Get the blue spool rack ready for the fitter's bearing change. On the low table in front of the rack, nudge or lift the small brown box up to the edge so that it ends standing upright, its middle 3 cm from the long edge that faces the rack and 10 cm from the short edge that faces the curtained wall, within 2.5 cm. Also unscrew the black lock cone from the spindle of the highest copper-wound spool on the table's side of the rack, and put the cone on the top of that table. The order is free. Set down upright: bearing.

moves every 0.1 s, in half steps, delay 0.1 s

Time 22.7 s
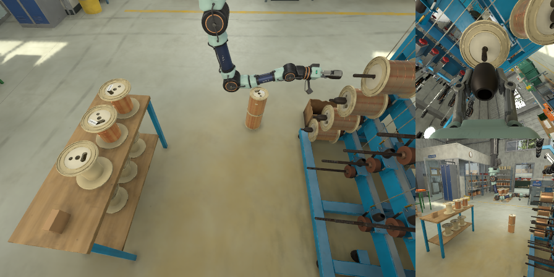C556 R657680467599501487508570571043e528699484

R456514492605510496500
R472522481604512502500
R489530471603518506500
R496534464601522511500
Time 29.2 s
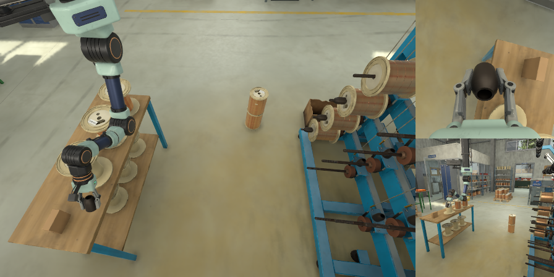C556 R374706314492587451402484489043e389695407

R452514515506504497500
R430520518508506497500
R409526524508508497500
R399530528510508496500
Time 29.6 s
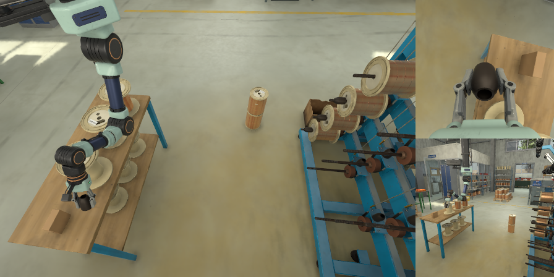C556 R364710316492588454401486491043e386695408

R395532529510508496500
R395532529510508496500
R393532529511508496500
R393532529512508498500
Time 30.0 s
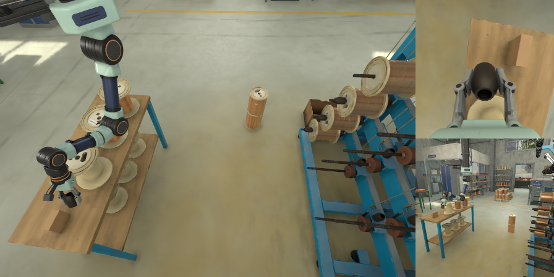C556 R343717322493592460401491496043e379694408

R395530529510508498500
R394532531510510496500
R393532529511510496500
R399534526512508498500
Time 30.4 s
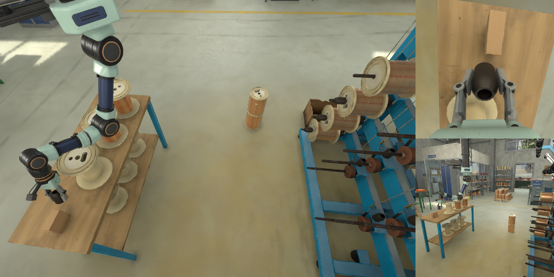C556 R323723328494594467400494500043e369691405

R417538523516508497500
R432546520522510496500
R455554512526510495500
R477560506528510495500
